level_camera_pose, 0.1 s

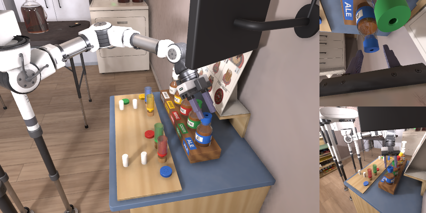R 162 430 609, 43 74 -51, 76 0 64, 50. Base. Camera 606, 0 56 83, 100 -1 0
R540607402543574449576500564050 B500500500

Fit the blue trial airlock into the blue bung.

R537603407542574448578500563053
